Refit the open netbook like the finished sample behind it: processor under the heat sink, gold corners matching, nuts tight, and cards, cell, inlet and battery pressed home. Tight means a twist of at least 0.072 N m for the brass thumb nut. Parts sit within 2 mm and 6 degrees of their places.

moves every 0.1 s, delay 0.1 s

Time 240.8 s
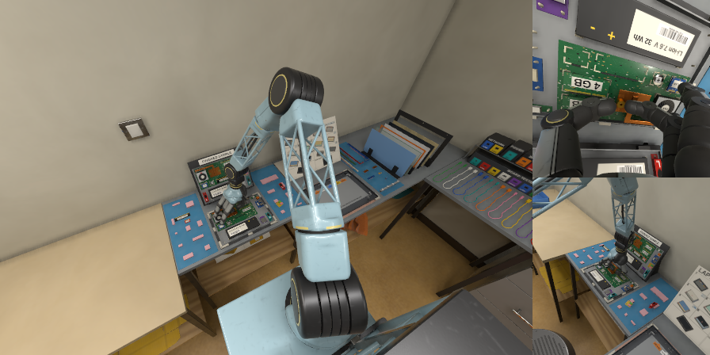C546 R454728406489599487432483428014t500479658i530604672m500516660r470604672e516562385

R500501499503442500500t500501500i500511492r500513490
R500500500503442500500i500509494r500510492
R499500499502444500500i500507495r500506495
R500500500501447500500i500505496
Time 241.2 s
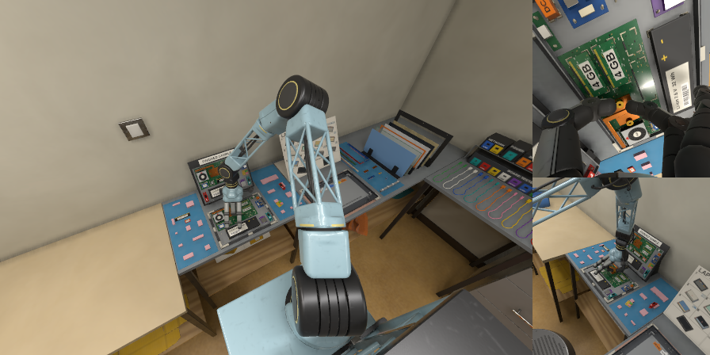C546 R454728406501599486514486402013t500480658i530620661m500517660r470621660e521569389

R500500500501447500500r500502498
R500500500501447500500
R500500499500460500500i500502498
R500500499500481500500
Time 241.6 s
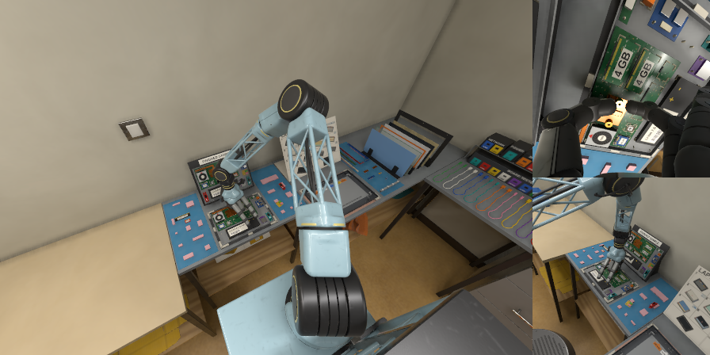C546 R454728406509599493581488443013t500480658i530623659m500517660r470624657e522572391

R500500500t500501500
Ri500503497
hold
R500500500i500502498m500497500
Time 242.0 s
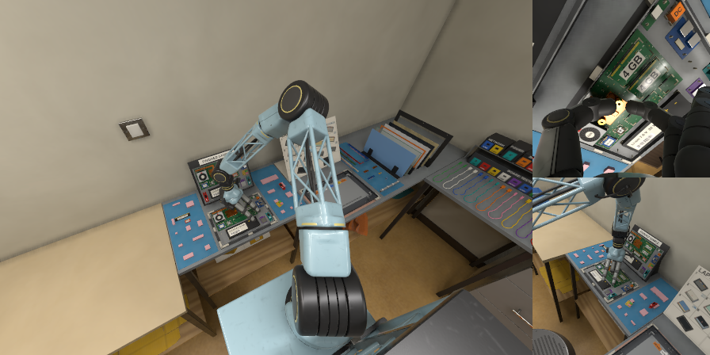C546 R454728406510599494590488458013t500481658i530623659m500517660r470624657e522573391

R500500500500502500500m500495500
hold
R500500500500502500500m500495500
R500499499500504500500m500495500
